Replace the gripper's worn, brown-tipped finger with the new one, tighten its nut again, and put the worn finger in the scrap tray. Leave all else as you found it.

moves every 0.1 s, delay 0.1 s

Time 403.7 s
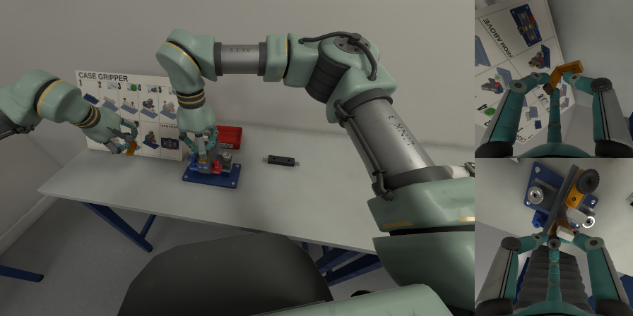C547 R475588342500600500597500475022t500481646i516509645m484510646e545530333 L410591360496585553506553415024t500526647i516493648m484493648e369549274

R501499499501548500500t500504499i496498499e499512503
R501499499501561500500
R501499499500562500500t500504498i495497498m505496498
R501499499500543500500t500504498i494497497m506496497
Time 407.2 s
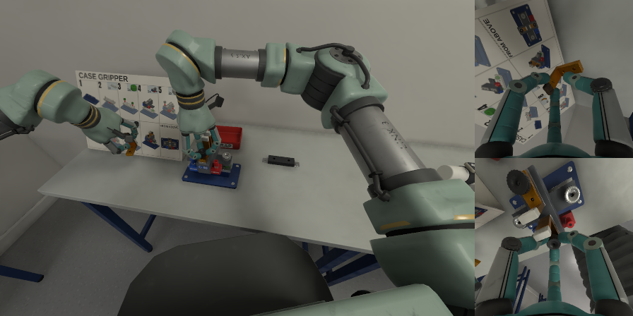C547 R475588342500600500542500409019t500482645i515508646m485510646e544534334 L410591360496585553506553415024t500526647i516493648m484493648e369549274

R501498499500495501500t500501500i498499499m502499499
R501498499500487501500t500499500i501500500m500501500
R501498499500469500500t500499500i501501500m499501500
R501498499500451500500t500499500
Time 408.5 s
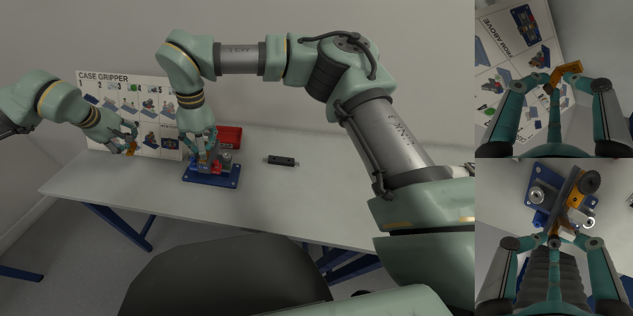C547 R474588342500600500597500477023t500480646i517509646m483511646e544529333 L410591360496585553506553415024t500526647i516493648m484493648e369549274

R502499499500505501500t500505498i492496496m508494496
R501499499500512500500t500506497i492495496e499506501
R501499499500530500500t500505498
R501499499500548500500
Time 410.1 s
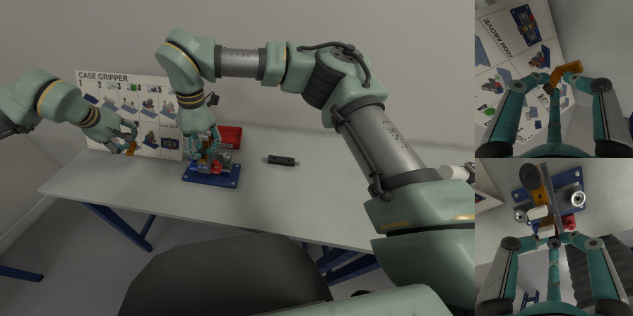C547 R474588342500600500562500422022t500481645i516510646m483509646e544534334 L410591360496585553506553415024t500526647i516493648m484493648e369549274

R501499499500439500500
R501498499500457500500
hold
hold
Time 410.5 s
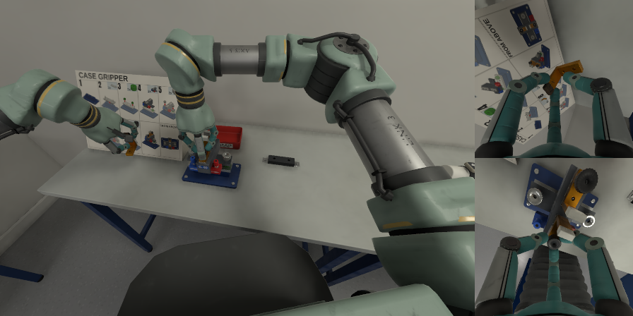C547 R474588342500600500597500475023t500481645i517510646m483510646e544530333 L410591360496585553506553415024t500526647i516493648m484493648e369549274

Rm501500499
Ri499499499m502500499
Rt500501501i501501500m499501500
Ri498499499m502498499
R501500499500502501500t500503499i493496498m506496498
R502500499500506500500t500505497i491495496m509495496
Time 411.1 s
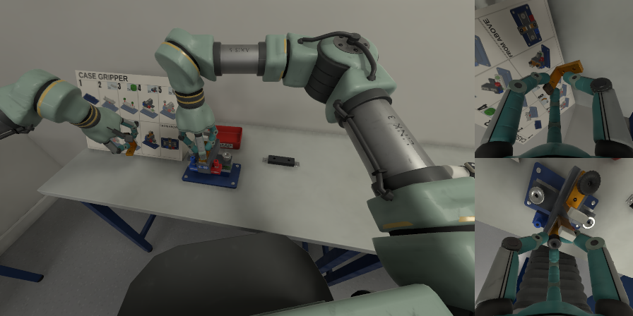C547 R474587342500600500597500477023t500482646i517510646m483510646e544530333 L410591360497585553506553415024t500526647i516493648m484493648e369549274

R502499499500512500500
R501499499500529500500t500505498i492496497m508495497
R501499499500548500500
R501499499500561500500
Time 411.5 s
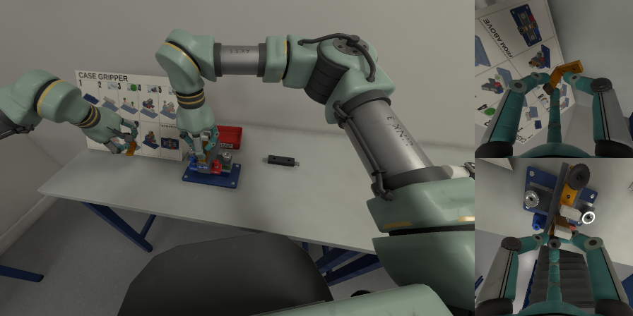C547 R474588342500600500589500455020t500483645i516508645m485510645e544530333 L410591360496585553506553415024t500526647i516493648m484493648e369549274

R501499499500561500500i491497496e498514503
R501499499500543500500m507494496
R501499499500522500500
hold
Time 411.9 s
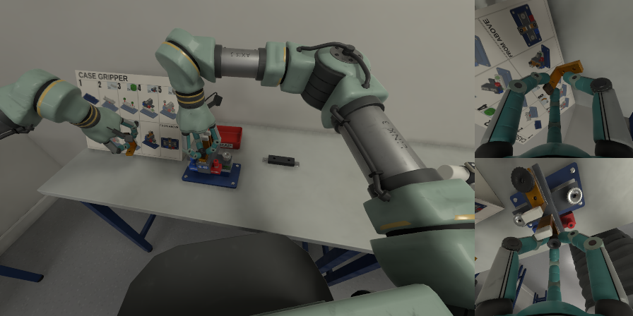C547 R474587342500600500544500410019t500483645i516508646m485510646e544534334 L410591360496585553506553415024t500526647i516493648m484493648e369549274

hold
hold
R501499499500494501500t500502499i495499498m503497498
R501499499500487501500t500501500i499500500m500500501
R501499499500468500500t500498500i501501500m499501500
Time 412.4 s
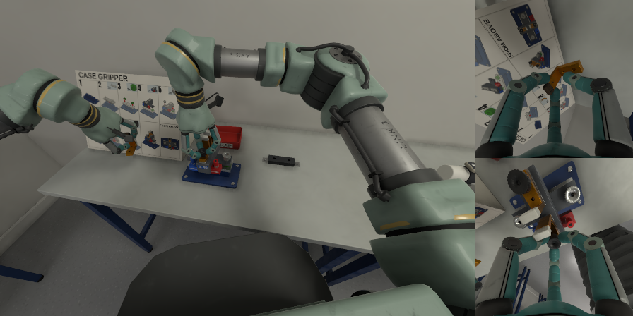C547 R474587342500600500543500410020t500483645i516508646m485509645e544534334 L410591360496585553506553415024t500526647i516493648m484493648e369549274

R501499499501451500500m499501500
R501499499501439500500
R502498499500439500500
R502498499500457500500
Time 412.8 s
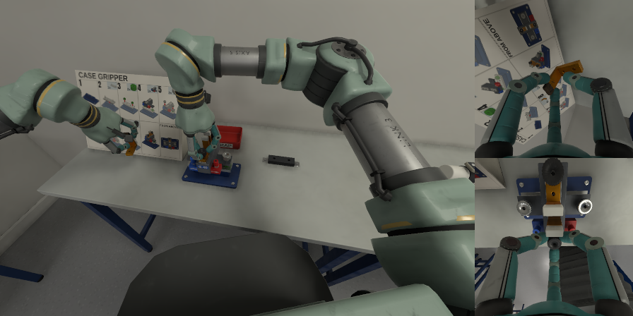C547 R474588342500600500582500442023t500481645i517509646m483510646e545531334 L410591360497585553506553415024t500526647i516493648m484493648e369549274

hold
hold
R501499499500499500500
hold
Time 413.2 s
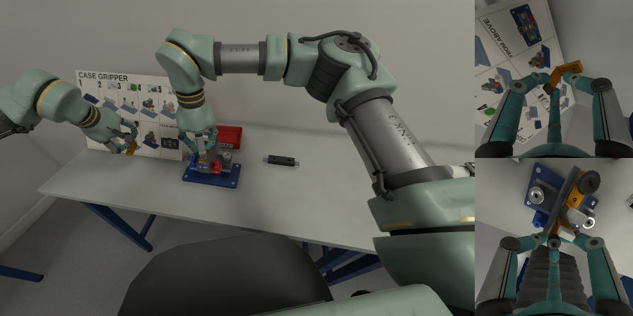C547 R474587342500600500597500477024t500481645i517509646m483511646e545529333 L410591360496585553506553415024t500526647i516493648m484493648e369549274

hold
R501499499500501500500t500500501i499500501m500499501
R501499499500503500500i499500500m501499500
R501499499500506501500t500503499i495497498m505496498
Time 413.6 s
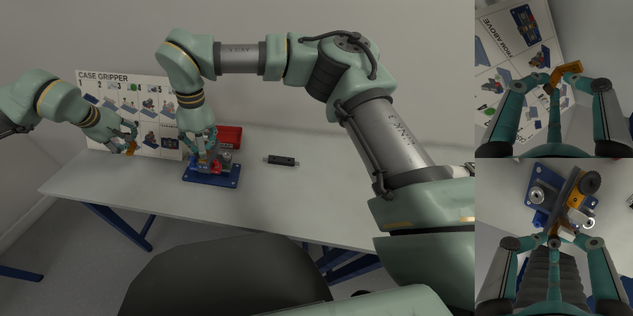C547 R474587342500600500597500477024t500481646i517509646m483511646e544529333 L410591360497585553506553415024t500526647i516493648m484493648e369549274

R501499499500512501500t500507497i491495495m510494495
R502499499500529500500i491495496
R501499499500548500500
R501499499500561500500e498512503
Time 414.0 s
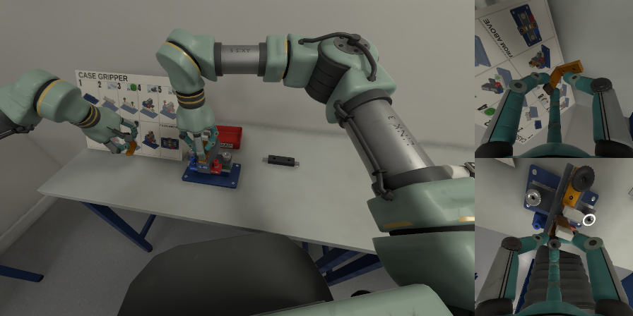C547 R474588342500600500595500467020t500483645i516508645m485510646e545530333 L410591360496585553506553415024t500526647i516493648m484493648e369549274

R501499499500561500500
R501499499500543500500
R501498499500522500500i491497496
hold
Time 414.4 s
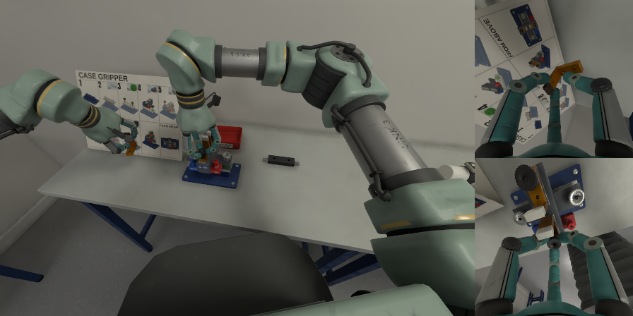C547 R474588342500600500547500412019t500483645i516508645m485510645e544534334 L410591360496585553506553415024t500526647i516493648m484493648e369549274

Rt500503499i493498497m506495497
Rt500502499i494498498m504496498
R501499498500499500500i496499499m503497499
R501498498500495500500t500501500i498500500m501499500
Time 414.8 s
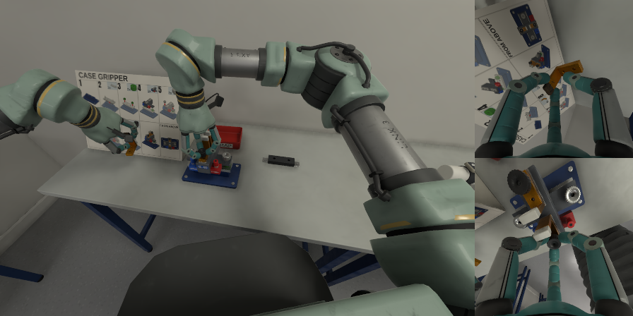C547 R474588342500600500542500409020t500482645i516508646m485510646e544534334 L410591360496585553506553415024t500526647i516493648m484493648e369549274

R501498499500487500500t500499500i501500500m500501500
R501498499500469500500i501501500m499501500
R501499499500451500500
R501499498500439500500
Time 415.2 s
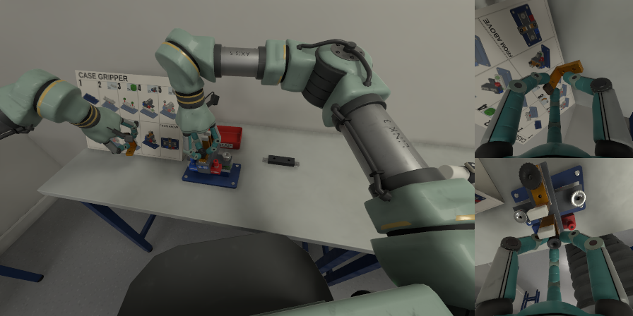C547 R474588342500600500562500421023t500481646i517509646m483510646e544533334 L410591360496585553506553415024t500526647i516493648m484493648e369549274

R502499499500439501500i500499499e500495499
R502498499500457501500
hold
R501499499500494500500
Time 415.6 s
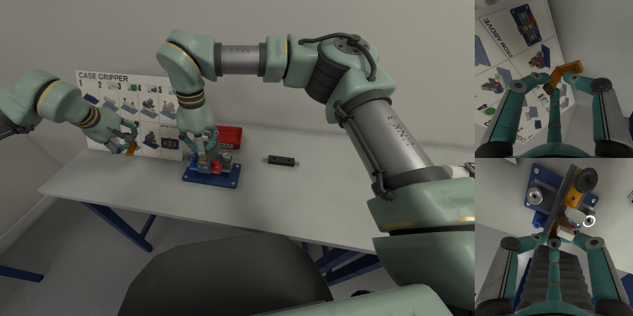C547 R474588342500600500597500475023t500481646i517509646m483511646e545530333 L410591360496585553506553415024t500526647i516493648m484493648e369549274

hold
hold
R501499499501501500500t500502501i498500501m502498500
R501499499501503500500t500501500i498500500m502498499
